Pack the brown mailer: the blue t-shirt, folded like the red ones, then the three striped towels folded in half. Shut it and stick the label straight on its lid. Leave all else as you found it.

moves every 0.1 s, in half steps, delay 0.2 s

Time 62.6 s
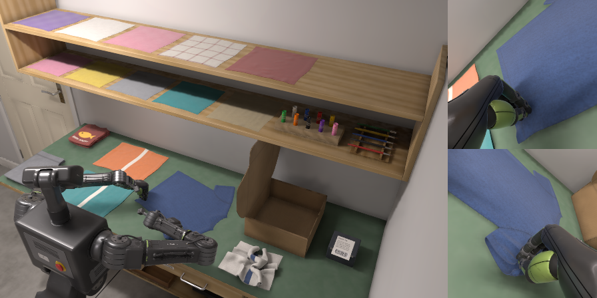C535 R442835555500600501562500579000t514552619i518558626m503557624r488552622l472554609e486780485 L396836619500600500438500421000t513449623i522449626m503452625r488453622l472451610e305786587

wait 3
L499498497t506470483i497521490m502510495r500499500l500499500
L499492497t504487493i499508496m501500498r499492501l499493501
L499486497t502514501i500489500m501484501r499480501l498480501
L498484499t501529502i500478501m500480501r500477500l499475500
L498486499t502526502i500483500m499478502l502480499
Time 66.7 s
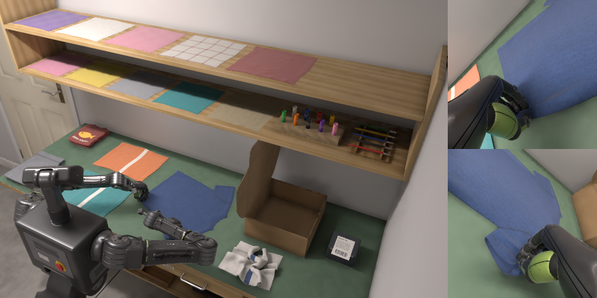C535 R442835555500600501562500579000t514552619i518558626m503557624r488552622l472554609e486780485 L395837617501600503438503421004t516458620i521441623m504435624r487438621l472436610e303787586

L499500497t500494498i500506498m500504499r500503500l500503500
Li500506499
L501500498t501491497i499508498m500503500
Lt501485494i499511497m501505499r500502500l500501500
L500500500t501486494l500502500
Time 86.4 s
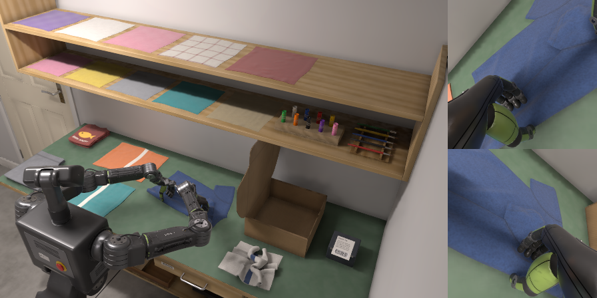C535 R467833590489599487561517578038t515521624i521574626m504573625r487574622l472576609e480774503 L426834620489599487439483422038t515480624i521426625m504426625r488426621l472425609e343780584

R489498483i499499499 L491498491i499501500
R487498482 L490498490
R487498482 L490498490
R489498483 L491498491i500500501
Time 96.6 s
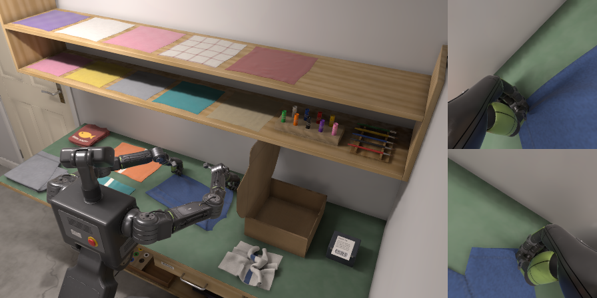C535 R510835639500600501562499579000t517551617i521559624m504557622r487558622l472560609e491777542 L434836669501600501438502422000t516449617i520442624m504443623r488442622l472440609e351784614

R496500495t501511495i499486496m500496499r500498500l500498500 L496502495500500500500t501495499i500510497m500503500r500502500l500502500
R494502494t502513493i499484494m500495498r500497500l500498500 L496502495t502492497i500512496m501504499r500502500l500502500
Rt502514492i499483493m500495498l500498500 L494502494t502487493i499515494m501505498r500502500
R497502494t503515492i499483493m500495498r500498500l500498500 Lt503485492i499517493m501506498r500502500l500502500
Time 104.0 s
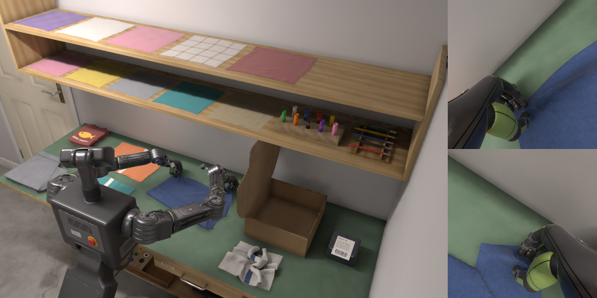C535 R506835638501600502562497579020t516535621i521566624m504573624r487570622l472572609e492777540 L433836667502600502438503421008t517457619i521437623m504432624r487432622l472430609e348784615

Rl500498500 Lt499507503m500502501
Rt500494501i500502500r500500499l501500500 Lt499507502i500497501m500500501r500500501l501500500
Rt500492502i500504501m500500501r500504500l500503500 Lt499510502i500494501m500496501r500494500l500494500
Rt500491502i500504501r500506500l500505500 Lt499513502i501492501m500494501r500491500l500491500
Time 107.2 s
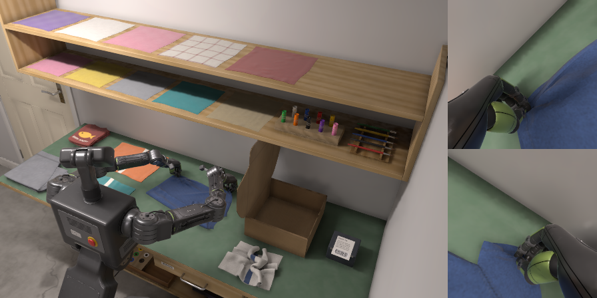C535 R506835637503600505562495578000t516549620i522558626m504556624r487553622l473555609e493777538 L432836666503600504438505421000t515444617i524444624m504448622r487447622l472445609e346785615

Ri500479491r500499500
Lt500513508i497502501m500500503r500506500l500506500
hold
Ri492483493m501492497l500499500 Lt500511507m500501502
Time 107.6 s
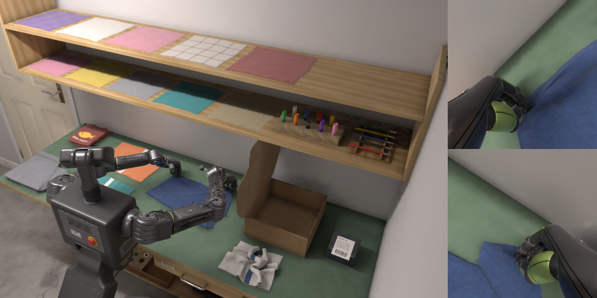C535 R506835637503600504562495578000t517550619i528555625m504556624r487552622l472554609e493777538 L433836666503600504438505421000t515444618i524444625m504448623r487448622l472447610e346785615

Rt503520489i491486494 Lt500506504i498506500m500504501
Lt500505503i499508499
Rt504520489i493484493m501490496r500499500 Li499509498m500504500
Ri494482492l500499500 Lt501497499i499513496m501505498
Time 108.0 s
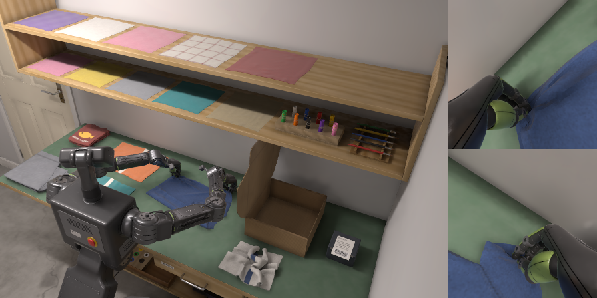C535 R506835637503600504562495578000t515551619i526555625m504557625r487552622l472553609e493777538 L433836666504600504438505422000t515449623i522443627m504451626r487453622l472451609e346785615

Lt503482492i497520493m501508496
Rt505520488r500499499 Lt505470484i496526489m502511494
R499496497i496481491 L497500498t505469482i496527488m501512493
R497486496 L496494500
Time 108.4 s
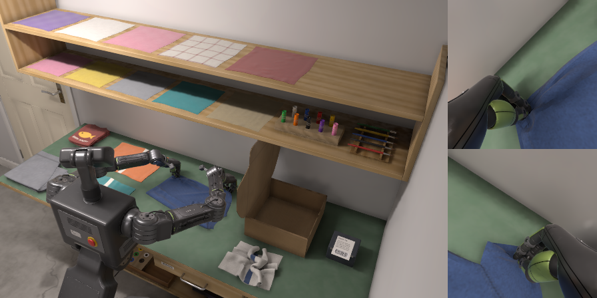C535 R506835637503600504562495578000t514552619i524555625m503557625r487551622l472552609e493777538 L433836666504600504438505422000t513448623i521445627m503452626r487453622l472451609e346785615

R496474495i497480491 L495486497
R495468493m502487494 L496478495
R496464491 L497476496
R495470493r500499500 L497480498
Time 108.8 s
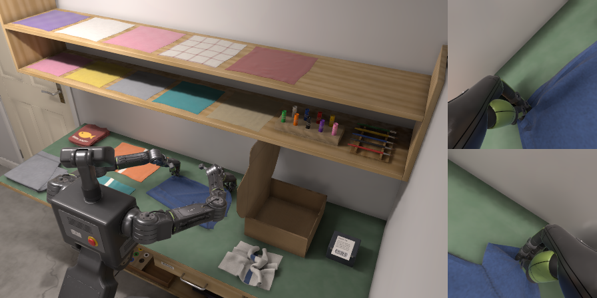C535 R505831637503600504562495578000t512552619i521557626m503559627r487550621l472552609e495776537 L432834666503600504438505422000t515446622i523448626m505453626r487453622l472451609e345784615

R495478497t507520488 L497486498
R497488498
hold
L499496497
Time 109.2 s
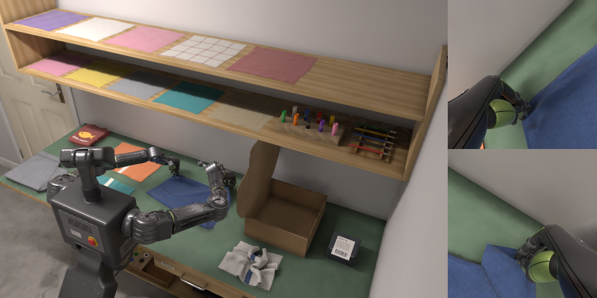C535 R504827636503600504562495578000t512552619i521556626m504559627r487550621l472552609e496774536 L432831666503600504438505421000t515446622i523448626m505453626r487453622l472451609e345783616

L499496497
Lm500511494
hold
hold
hold
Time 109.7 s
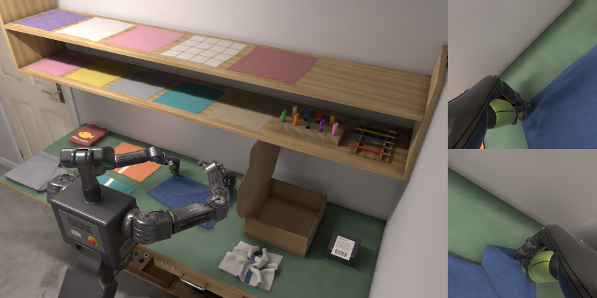C535 R504827636503600504562495578000t512552619i521556626m504559627r487550621l472552609e496774536 L432831666503600504438505421000t514445622i523448626m504453625r487453622l472451609e345783616

Lt501512503i498501499m501496500r500496500l501496500
Lt500512502i499501500
hold
Lt499509501i500503499m500498500l500499500
Li500504499
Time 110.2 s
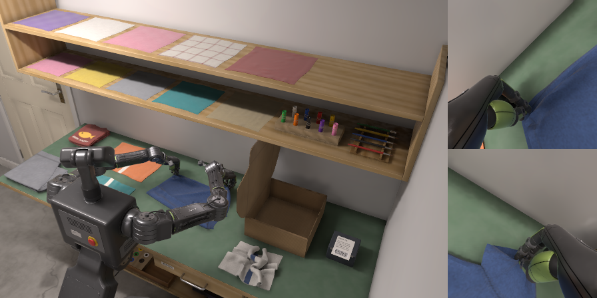C535 R504827636503600504562495578000t512552619i521556626m504559627r487550621l472552609e496774536 L432831666503600504438505421000t514447621i523446627m504452625r487450622l473448609e345783616

Lt498507501i501503499
Lt498513502i501497501m499492502r500494501l499494501
Lt497526503i501485503m498483503r500486501l498483501
Lt498532503i501477503m499473503r500476500l499480501
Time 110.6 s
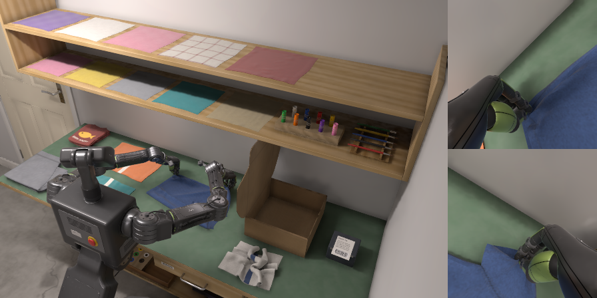C535 R504827636503600504562495578000t512552619i521556626m504559627r487550621l472552609e496774536 L432831666503600504438505421000t515449620i524448626m504453624r487449622l473447609e345783616

Lt499529502i500478501m500480501r500481500l500484500
Lt501516500i498486498m501487499r500490499l501491499
Lt501507500i498493497m501493499r500494499l501492499
Lt501502501i498496497l501494499
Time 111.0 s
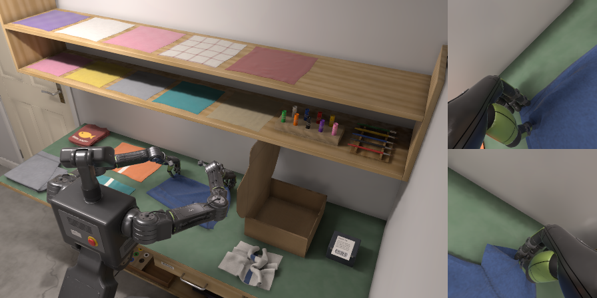C535 R504827636503600504562495578000t512552619i521556626m504559627r487550621l472552609e496774536 L432831666503600504438505422037t513481623i524429629m503428626r487426623l471427610e345783616

Lt501500501i499497498
Li499498499
Lt501499501i499500499
hold
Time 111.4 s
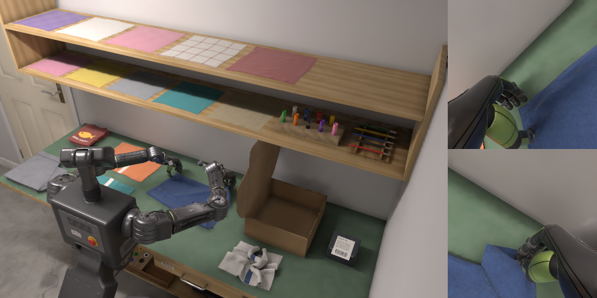C535 R504827636503600504562495578000t512552619i521556626m504559627r487550621l472552609e496774536 L432831666503600504438505421047t514485624i522423626m504423626r487422622l472420609e345783616

L497498496
hold
hold
hold
L497498496
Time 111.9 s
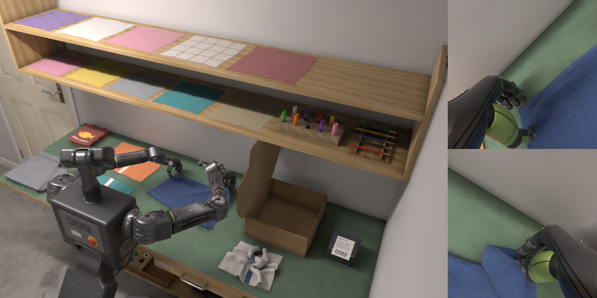C535 R504827636503600504562495578000t512552619i521556626m504559627r487550621l472552609e496774536 L432831665503600504438505422046t514484624i521423625m504423626r487422622l473420609e344783616

hold
L497500496
hold
L499498497
hold
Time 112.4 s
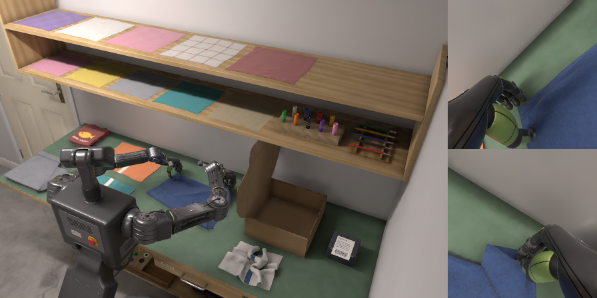C535 R504827636503600504562495578000t512552619i521556626m504559627r487550621l472552609e496774536 L432831665503600504438505422046t514484624i521423625m504423626r487422622l473420609e344783616

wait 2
L499500497
L500504496
L503510495
L505514496
L505516496
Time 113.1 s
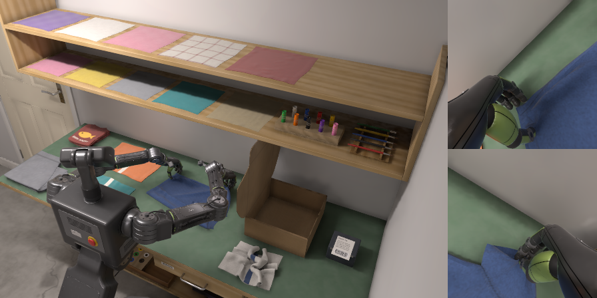C535 R504827636503600504562495578000t512552619i521556626m504559627r487550621l472552609e496774536 L433833664503600504438505422046t514484624i521423625m504423626r487422622l473420609e345784615

L505514496
L503510495
L502506497t501499500i500501500m500501500r500505500l500505500
L499506497t502490499i500505499m501503499r500507500l500507500
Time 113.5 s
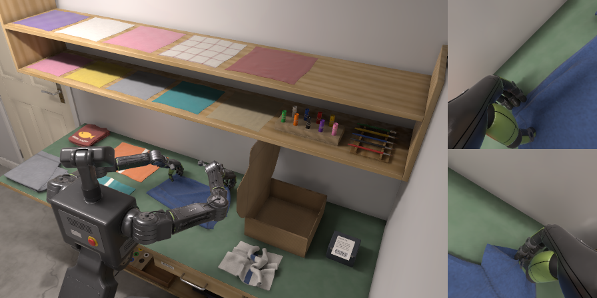C535 R504827636503600504562495578000t512552619i521556626m504559627r487550621l472552609e496774536 L434836664503600504438505422046t514484624i521423625m504423626r487422622l473420609e346785615

Lt503480497i499510499m501506499r500506500
Lt504468492i499515497m501509498
Lt505465488i499517496m500511497r500503500l500503500
Lt503475490i500515496m500511497r500506500l500506500
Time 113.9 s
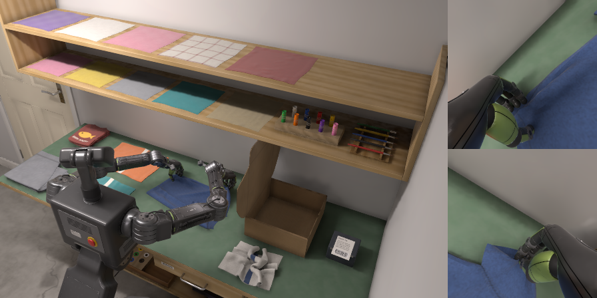C535 R504827636503600504562495578000t512552619i521556626m504559627r487550621l472552609e496774537 L434836664503600504438505422023t515469622i520432624m504428625r487429622l472427609e347786614

R499496497 Lt501493498i500508499m500507499r500507500l500507500
Lt500502503i500505500m500504501r500507500l500507500
Lt499504503i500504500r500505500l500506500
Lt499506504i500503500r500505500l500505500
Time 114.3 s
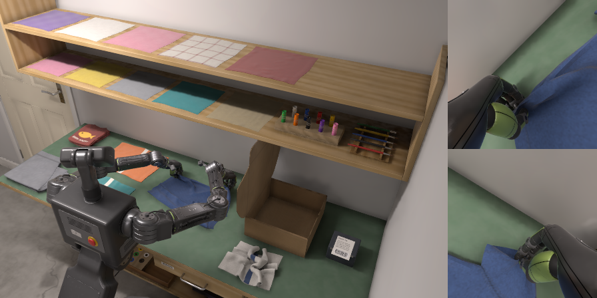C535 R504827636503600504562495578000t512552619i521556626m504559627r487550621l472552609e496774536 L434836664503600504438505422000t517453617i520440624m504438623r487436622l472434609e346786614

L498500499501500498500t499505503m500502501r500504500l500504500
Lt499505502i500501500m500501501r500504500l500503500
L497500496t499504502
L497500496t499505502i500499501r500502500l500502500
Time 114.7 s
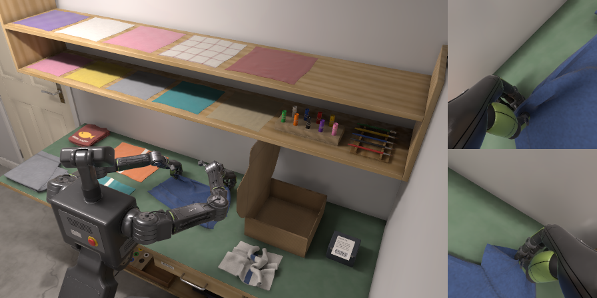C535 R505827636503600504562495578000t512552619i521556626m504559627r487550621l472552609e496774536 L434836664504600505438506422003t516459621i521442624m504439624r487441622l472439609e346786614

Lt500505502
Lr500501500l500502500
Lt500504501r500502500
Lt500503501m500501500
Lt500498500i500502500m500502500
L497500498t501493498i500505499m500504500
L497498498t501492497i500505498m500504499
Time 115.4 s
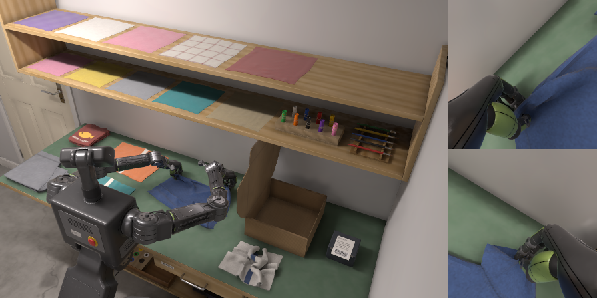C535 R504827636503600504562495578000t512552619i521556626m504559627r487550621l472552609e496774536 L434836664504600505438506422006t516462623i521441625m504439625r487445622l472442609e346786614

Lt501492497i500505498m500504499r500501500l500502500
Lm500503499
Li500505499r500501500
hold
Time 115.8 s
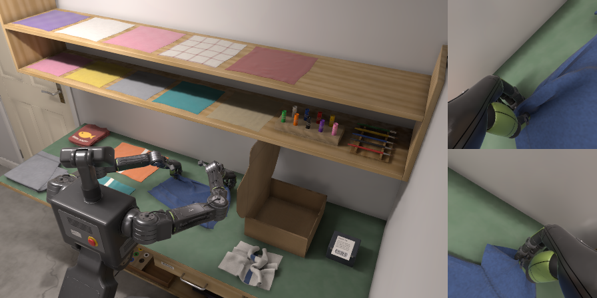C535 R504827636503600504562495578000t512552619i521556626m504559627r487550621l472552609e496774536 L434836664504600504438506422000t516458622i521443624m504443624r487446622l472444609e346786614

hold
Lt500493498r500501500
L499498497m500502500
Li500505498
Li500506498r500501500l500501500
Lt500493497m500502499
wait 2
R497494496 L498494499503500499500i499506498
R496492495501500498500 L498490499
R493486492 L498484499505500496500
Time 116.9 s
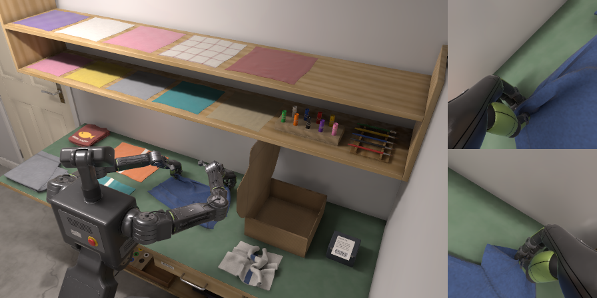C535 R504827636503600504562495578000t512552619i521556626m504559627r487550621l472552609e496774536 L434836664504600505438506422000t516458622i521444625m504444624r487447622l472445609e346786614

R492482489501500498500 L498478499507500492500
R489478487 L496474500508500493500e485492506
R487476486503500499500e509488491 L497470501511500492500
R490478485504500497500 L498470499509500491500
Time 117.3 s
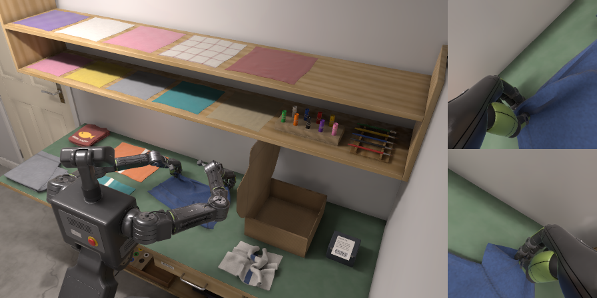C535 R503824634504600505562494578000t512552619i521556626m504559627r487550621l472552609e497773534 L434833664507599509438511422000t516458622i521443625m504445624r487447622l472445609e343785615

R492480489 L498476499507498492500
R493486492 L499482502505500496500
R496490495 L500490500504500497500
L498494499
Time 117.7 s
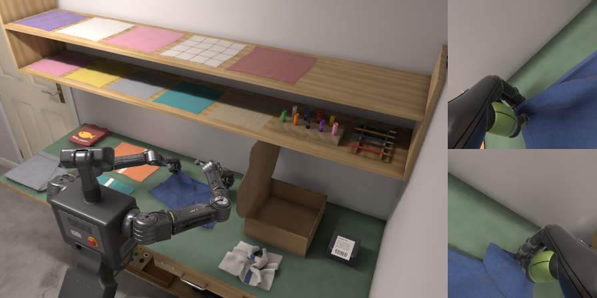C535 R502820632505600507561491578000t512552619i521556626m504559627r487550621l472552609e499771532 L434828664512598515440520423000t516458622i521443625m504445624r487447622l472445609e340785616

hold
hold
hold
B492502500
B477505500
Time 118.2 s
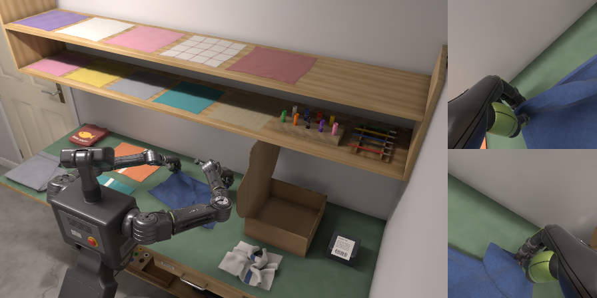C535 R501819631505600507562492578000t512552619i521556626m504559627r487550621l472552609e499771532 L434827665513598516440521423000t516458622i521443625m504445624r487447622l472445609e340785616

B466507500
B464507499
B473505499
hold
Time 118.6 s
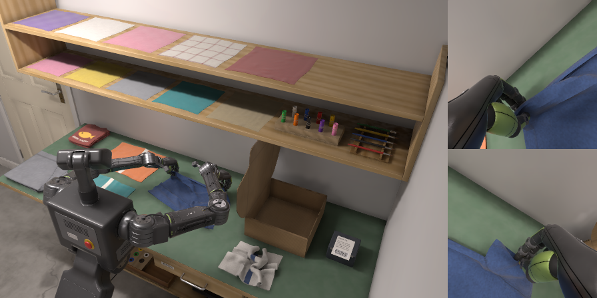C535 R495819623505600507561492578000t512552619i521556626m504559627r487550621l472552609e492771521 L428827656513598516440521423000t516458622i521443625m504445624r487447622l472445609e332785606

hold
hold
R503502504500500500500
hold
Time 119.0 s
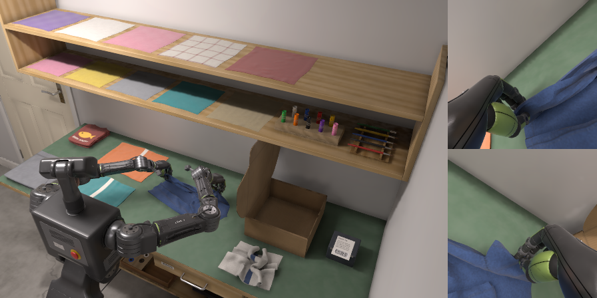C535 R492820619505600506562492578000t512552619i521556626m504559627r487550621l472552609e490771520 L425827653513598516440521423000t516458622i521443625m504445624r487447622l472445609e331785604

hold
hold
L499500502
R499502502
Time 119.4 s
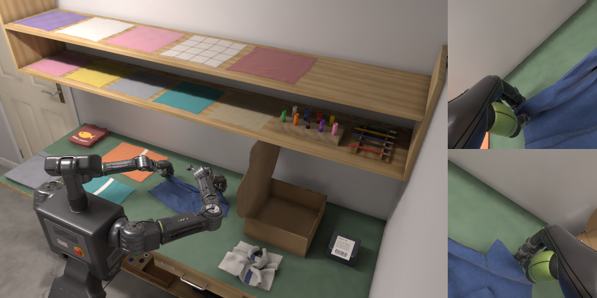C535 R492819619506600507562491578000t512552619i521556626m504559627r487550621l472552609e490771519 L425826652513598517440521423000t516458622i521443625m504445624r487447622l472445609e331785604

hold
hold
R495494493503500499500 L497496496501500498500
R491496491505500496500 L497498498504500497500
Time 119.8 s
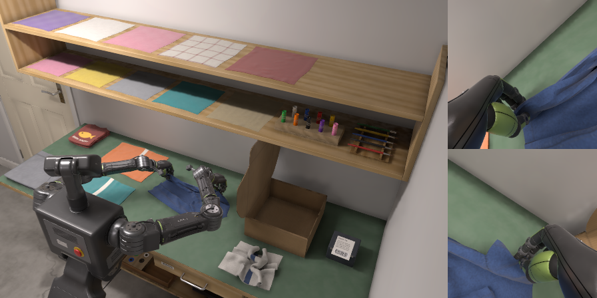C535 R492820619505600507562491578000t512552619i521556626m504559627r487550621l472552609e490771520 L425827653513598516440521423000t516458622i521443625m504445624r487447622l472445609e331785604

R486498483508500493500 L497502498505500496500
R480500475512500491500 L497504498508500493500
R476500469517500486500 L497506498509500491500
R471502466518500485500 L497504498512500491500
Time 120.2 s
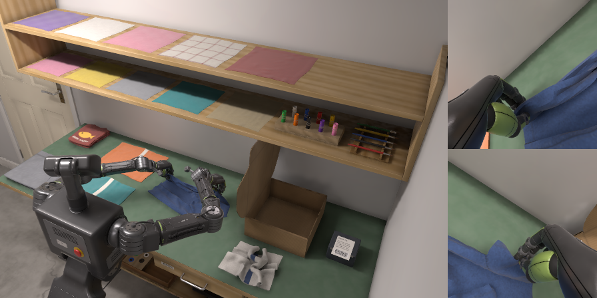C535 R490819617509599512561486578000t512552619i521556626m504559627r487550621l472552609e492772515 L425827653515597519440524424000t516458622i521443625m504445624r487447622l472445609e329787603

R470502467518500485500 L497504498512498491500
R472504468519500486500 L496506500512498491500
R474504469519500486500 L496506500512500491500
R475506470518500485500 L497506498512500491500
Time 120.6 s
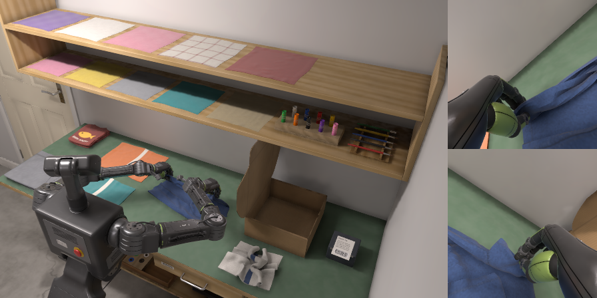C535 R485820611520595525559468575000t512552619i521556626m504559627r487550621l472552609e494776508 L425829653521594527442535426000t516458622i521443625m504445624r487447622l472445609e326791601

R476510473518500485500t507521488e500520484 L497506498511500488500
R478516474518500485500e499520486 L497506498511500488500
R480524475517500486500 L497506501512500491500t501493498
R480528475517500486500 L498506499512500491500
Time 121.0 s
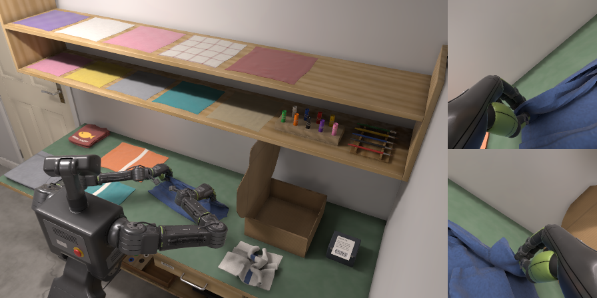C535 R481822605530588537554452569000t512552619i521556626m504559627r487550621l472552609e495781504 L425830653528589535445545430000t516458622i521443625m504445624r487447622l472445609e324796599

R482528479516498488500l500499500 L497506498512498491500
R485526482515500490500 L497504496509500491500l501501500
R489520487511500492500 L497502498506500494500m500502500
R493512492 L497500501505500496500i500507498e498504499
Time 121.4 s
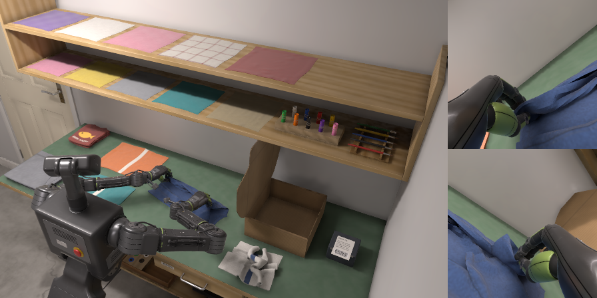C535 R477828601537580548549439563000t512552619i521556626m504559627r487550621l472552609e493788501 L425832653534584543448555434000t516457622i521443625m504444624r487447622l472445609e322801596

R497506496501500498500 Lr500501500
R498500499501500498500 Lt501492497
R498498499 Li499507497m500502499
Ll500501500
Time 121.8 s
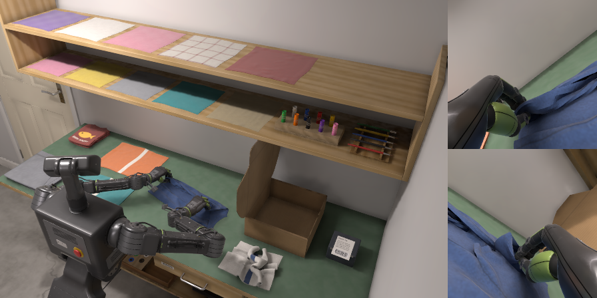C535 R476831599539577551547436560000t512552619i521556626m504559627r487550621l472551609e492790501 L425832653536582545449558436000t516458622i522443625m504445625r487448622l473446609e322802595

hold
R497498496
R496498495 L497498496
R491498491 L494498494
R488496484 L493498492
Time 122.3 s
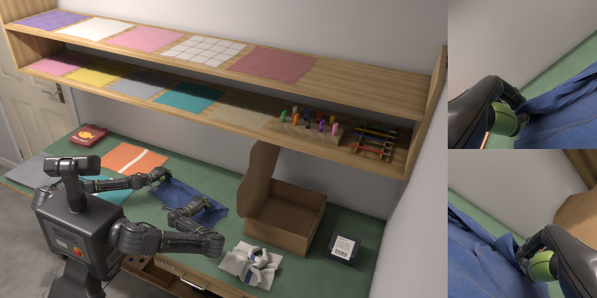C535 R476831599540577551547436560000t512552619i521556626m504559627r487550621l472551609e492790501 L425832653536582545449557436000t516457622i521443625m504445625r487448622l473447609e322802595

R488496484 L493498492
R491498488 L494498494
R494498494499500502500t506516491i499483492m500490494r500503501l500503500 L496496495499500502500t501495498i500505498m500500499r500498500l499497500
R497496498496500503500t504497500i499497497m500500497r500512501l499510501 L497494496496500503500t500506501i500496500m500492501r500491501l498490501
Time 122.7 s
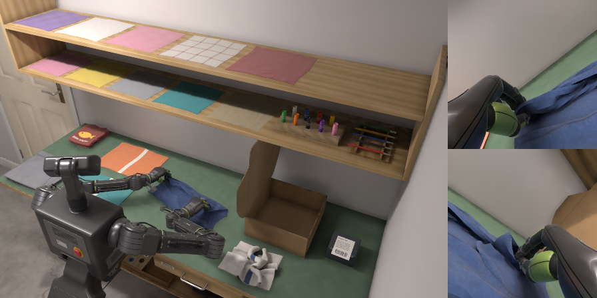C535 R474830596540577551547436560000t512552619i521556626m504559627r487550621l472551609e492790500 L424833652536582545449557436000t516457622i521443625m504445625r487448622l473447609e320802595

R498492499494500503500t503476505i499511500m500510499r500516501l499518501e503486506 L499492497495500504500t499518502i500487501m500486501r500481501l499482500
R499492497493500505500t503470505i499516500m501512499r500519500l500520500 L498494499495500504500t499521503i500485501m500486501r500485500l500483500
R499494497494500506500t504467505i499517500m501513500l501514499 L499492497495500504500t500517501m500489500
R498494499494500506500t501485501i500508500m500506500r500508499 L499494497495500504500t500508500r500494499l501494499
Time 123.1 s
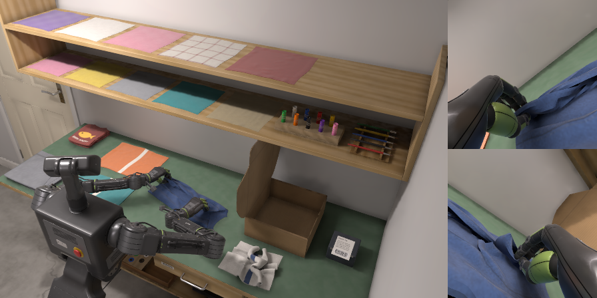C535 R473830596538579548549439562006t514541622i521561625m504564625r487562622l471564610e493788500 L423832652534584543448555434016t515467624i521436625m504435625r487436623l471434610e321800596

R498492499494500503500t500496500 L499492497495500504500
R498492499494500503500 L498492499495500504500
R498494499494500506500i500499500 L498492499495500504500l500499500
R498494499494500506500 L498494499494500503500
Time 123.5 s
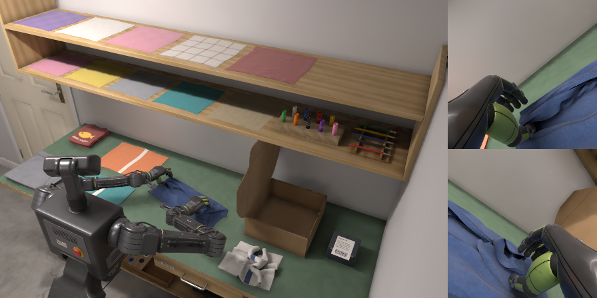C535 R473829596535583544551444565038t515520624i521573625m504573625r487573621l472574609e494787500 L423831651531586540447550432036t515479624i521428626m504427625r487428621l472426609e321798598

R498494499494500503500 L498494499494500503500
R498494499494500503500 L498494499495500504500
R498494499494500506500 L497494496495500504500
R499494497494500506500 L499492497495502504500
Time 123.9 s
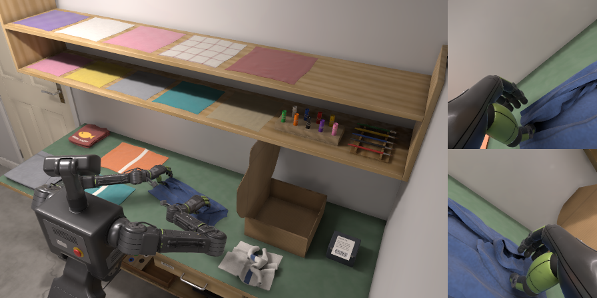C535 R473829596532586540553449568037t515521624i521573625m504573625r487573621l472574609e494785500 L423830651528589536445546430036t515479624i521428626m504427625r487427621l472425609e322796599

R499494497495500504500
L498496499499500502500
hold
hold
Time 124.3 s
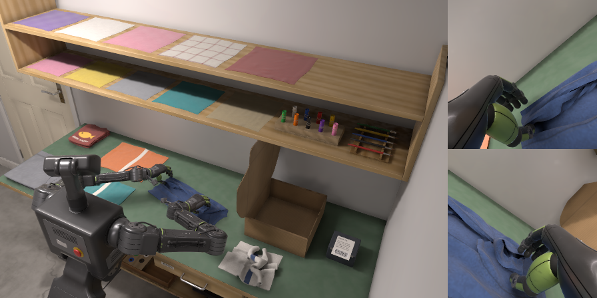C535 R473828595528588537554453570037t515521624i521573625m504573625r487573621l472574609e495784500 L423829651526590534444543429036t515479624i521428626m504427625r487427621l472425609e322794600

R498496499
R499494502497500501500 L497494496497500501500
R500492504494500503500 L497490494
R503486511489500508500 L491482491495500504500
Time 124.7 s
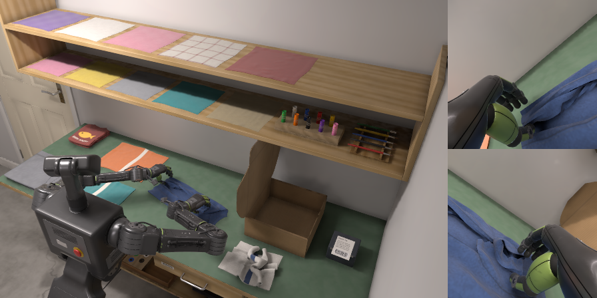C535 R473828596528589537555454570037t515521624i521573625m504573625r487573621l472574609e495784501 L423829651526591533444542429036t515479624i521428626m504427625r487427621l472425609e322794600

R504482518484500512500 L488476489494500506500
R503480523480500516500 L488476489492502507500
R505482524476502519500e499470531 L489480491491504509500
R506484526476502519500e497470535 L490480494492506510500
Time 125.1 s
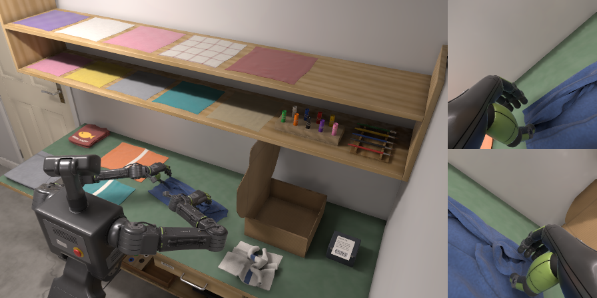C535 R474825599520594526558467575037t515521624i521573625m504573625r487573621l472574609e495780504 L421825649523593528442536427036t515479624i521428626m504427625r487427621l472425609e321790602

R505490528476500519500 L489484496492508510500
R505496528478500520500 L488488498493510508500
R507498529478500520500 L486486501493510508500
R507504529476500519500 L486488501493510508500
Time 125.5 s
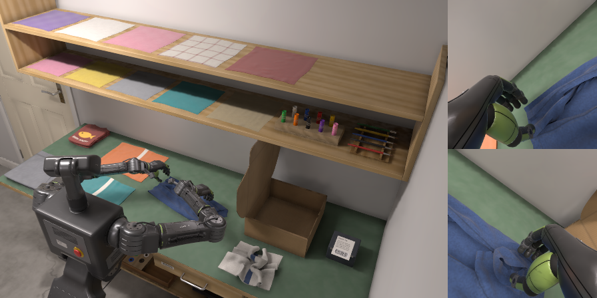C535 R475824605507599508561490578037t515521624i521573625m504573625r487573621l472574609e493775512 L419822648518596522436528428036t515479624i521428626m504427625r487427621l472425609e320786604

R505508528477500517500 L487488502493510508500
R502512517483500514500 L485490503493510508500
R499516506490500510500 L484490505493510508500
R498516499494500506500 L482492504493510508500e494476506
